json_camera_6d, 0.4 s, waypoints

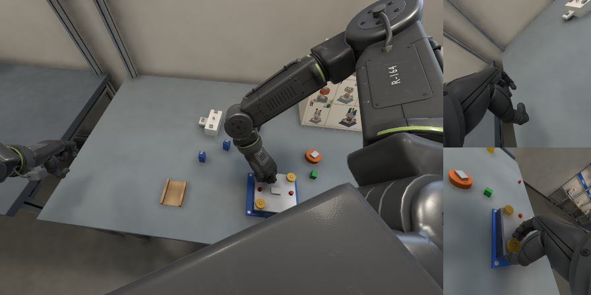R 121 78 566, 0 54 84, 74 57 -36, 33, tips 13 16 104, 20 62 106, 5 63 105, -8 34 55, -18 33 50. L -407 45 504, 0 54 84, -1 84 -54, 20, tips 14 -17 90, 14 -62 92, 5 -36 62, -9 -34 55, -18 -32 50. Base. Head -23 57. Camera 581, 0 -54 -84
{"right": {"position": [0.121, 0.078, 0.566], "rotation": [0.675, -0.620, 0.400, 0.738, 0.569, -0.363], "gripper": 0.033, "thumb": [0.013, 0.016, 0.104], "index": [0.020, 0.062, 0.106], "middle": [0.005, 0.063, 0.105], "ring": [-0.008, 0.034, 0.055], "little": [-0.018, 0.033, 0.050]}, "left": {"position": [-0.407, 0.045, 0.504], "rotation": [1.000, 0.012, -0.006, -0.013, 0.842, -0.539], "gripper": 0.020, "thumb": [0.014, -0.017, 0.090], "index": [0.014, -0.062, 0.092], "middle": [0.005, -0.036, 0.062], "ring": [-0.009, -0.034, 0.055], "little": [-0.018, -0.032, 0.050]}, "base": [0.000, 0.000, 0.000], "head": [-0.399, 0.998]}

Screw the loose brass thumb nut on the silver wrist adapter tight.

{"right": {"position": [0.122, 0.078, 0.566], "rotation": [0.667, -0.628, 0.401, 0.745, 0.561, -0.361], "gripper": 0.031, "thumb": [0.013, 0.018, 0.104], "index": [0.020, 0.058, 0.106], "middle": [0.005, 0.061, 0.105], "ring": [-0.008, 0.034, 0.055], "little": [-0.018, 0.032, 0.049]}, "left": {"position": [-0.406, 0.045, 0.504], "rotation": [1.000, 0.013, -0.005, -0.014, 0.843, -0.538], "gripper": 0.020, "thumb": [0.014, -0.016, 0.091], "index": [0.015, -0.062, 0.091], "middle": [0.005, -0.036, 0.062], "ring": [-0.009, -0.034, 0.055], "little": [-0.017, -0.032, 0.049]}, "base": [0.000, 0.000, 0.000], "head": [-0.398, 0.998]}
